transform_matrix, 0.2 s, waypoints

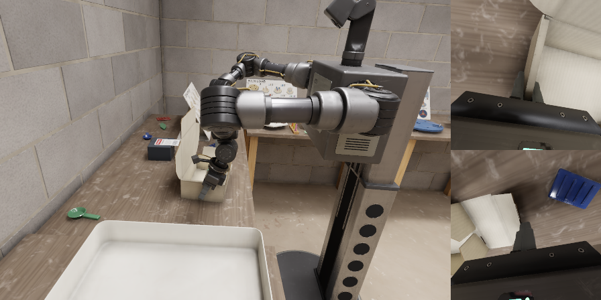R 497 -283 63, 0 5 -100, -6 -100 -5, 0. L 514 103 26, 39 -2 -92, -5 -100 0, 9. Base. Camera 398 924 581, 4 -91 -41, -100 -7 5
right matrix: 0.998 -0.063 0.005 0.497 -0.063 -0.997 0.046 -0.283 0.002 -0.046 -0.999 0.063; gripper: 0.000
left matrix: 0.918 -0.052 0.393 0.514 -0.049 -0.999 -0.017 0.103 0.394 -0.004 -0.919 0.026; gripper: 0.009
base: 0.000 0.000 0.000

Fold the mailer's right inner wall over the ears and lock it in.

right matrix: 0.998 -0.063 0.004 0.499 -0.063 -0.995 0.079 -0.274 -0.001 -0.079 -0.997 0.065
left matrix: 0.905 -0.044 0.423 0.516 -0.041 -0.999 -0.016 0.102 0.424 -0.003 -0.906 0.016; gripper: 0.000
